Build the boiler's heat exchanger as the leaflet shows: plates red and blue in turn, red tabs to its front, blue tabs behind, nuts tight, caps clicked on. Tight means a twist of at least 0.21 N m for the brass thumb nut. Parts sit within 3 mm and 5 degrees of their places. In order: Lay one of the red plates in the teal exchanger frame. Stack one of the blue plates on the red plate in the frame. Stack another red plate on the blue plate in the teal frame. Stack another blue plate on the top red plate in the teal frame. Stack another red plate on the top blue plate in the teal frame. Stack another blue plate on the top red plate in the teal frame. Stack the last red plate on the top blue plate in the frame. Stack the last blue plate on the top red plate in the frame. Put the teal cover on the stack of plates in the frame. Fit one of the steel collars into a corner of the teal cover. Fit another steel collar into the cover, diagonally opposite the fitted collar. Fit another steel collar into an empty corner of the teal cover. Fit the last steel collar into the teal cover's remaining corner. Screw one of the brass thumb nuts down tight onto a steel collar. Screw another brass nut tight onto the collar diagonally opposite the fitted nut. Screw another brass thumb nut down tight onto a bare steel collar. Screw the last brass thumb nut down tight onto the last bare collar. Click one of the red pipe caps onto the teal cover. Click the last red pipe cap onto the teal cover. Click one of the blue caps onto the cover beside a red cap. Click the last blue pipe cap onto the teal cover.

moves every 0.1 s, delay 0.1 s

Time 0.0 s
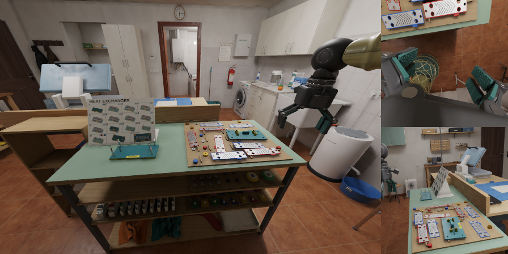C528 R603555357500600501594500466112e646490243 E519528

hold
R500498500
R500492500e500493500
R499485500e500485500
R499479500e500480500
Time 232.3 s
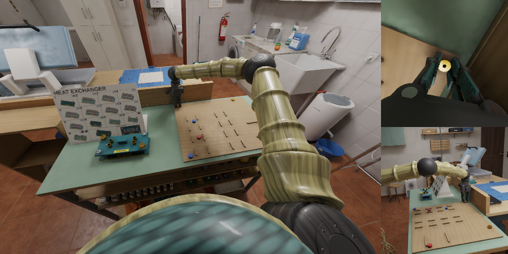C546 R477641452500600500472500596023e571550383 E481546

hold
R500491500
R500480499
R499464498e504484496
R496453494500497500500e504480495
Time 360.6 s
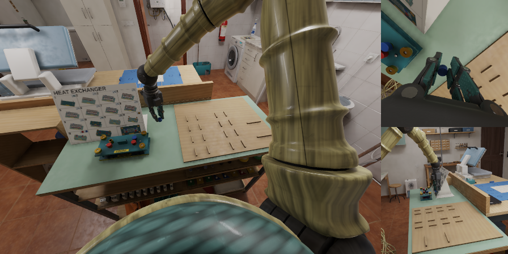C546 R453616389500600500581500559023e541486350 E481546

R445500477500522501500e446497483
R445500477500522501500e448499481
R445500477500521500500e448502479
R445500477500521500500e450504478
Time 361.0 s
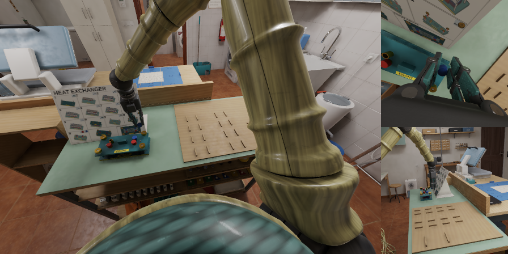C546 R429616379500600500596500529023e517484342 E481546

R447501477500521501500e453505477
R454503481500518501500e459507480
R463506485501514500500e466509485
R476511491500510500500e476509492
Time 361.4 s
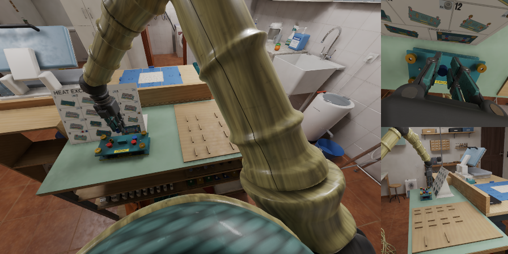C545 R406617369501600500600499499023e495487333 E481546

R487513495500505501500e486507497
R496508498500502501500
hold
hold
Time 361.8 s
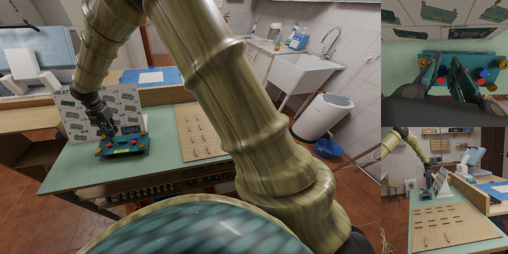C546 R399622366500600500599500489023e488490330 E481546

hold
hold
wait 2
R501500500
hold
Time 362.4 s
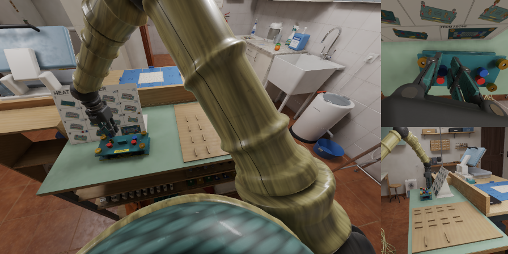C546 R399621366500600500599500489023e488490330 E481546

hold
hold
R499502494
R498504489
R497506489
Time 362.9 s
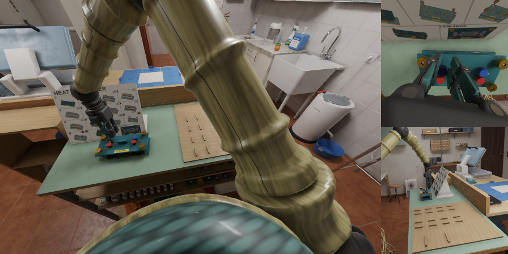C546 R399622365500600500599500489023e488490330 E481546

R498508492
R499509496
R500509499
R500508500e500505506
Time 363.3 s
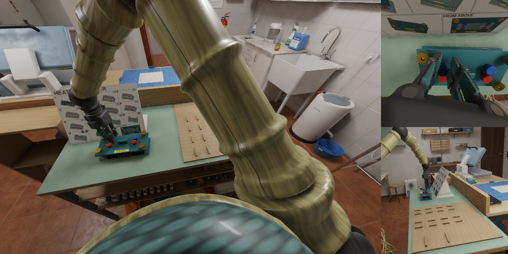C546 R398625362500600500599500489023e485491328 E481546

R500508500e502507509
R500508500e503507509
R500509500e502507509
R500510500e500506506
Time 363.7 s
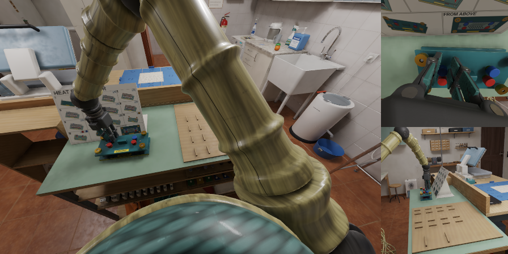C545 R398627362500600500599500489023e486493332 E481546

hold
hold
hold
R500503500
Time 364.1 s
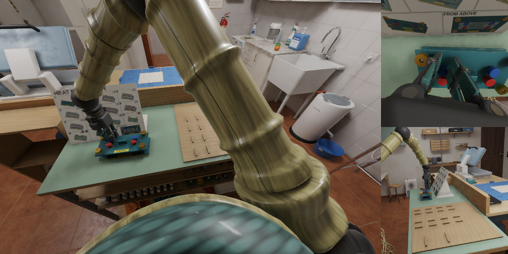C545 R398627362500600499599500489023e487494334 E481546

R500498500
R500496500
hold
hold
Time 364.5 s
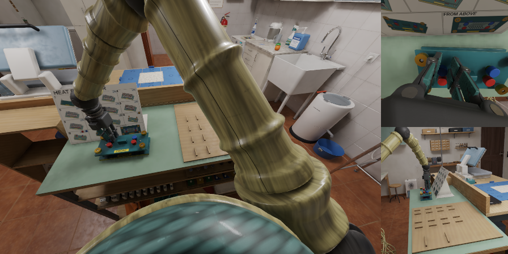C546 R398627361500600500599500489023e487493332 E481546

hold
R500500500500500500500
hold
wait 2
R500500500500500500510
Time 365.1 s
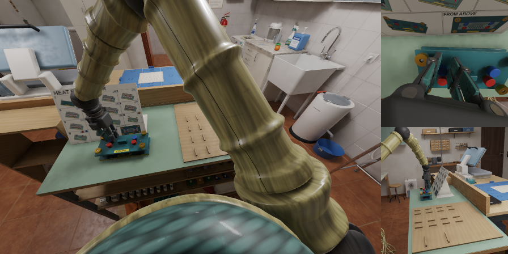C546 R398627362500600500599500489023e487493332 E481546

R500500500500500500506
hold
hold
R500496499
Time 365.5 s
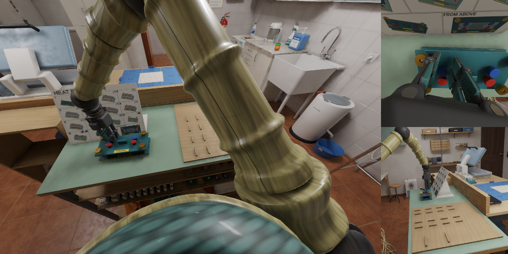C546 R398627362500600500599500489029e487493332 E481546

R500486500
R501474498500500500511
R502463491
R504457484500500499528e516476484
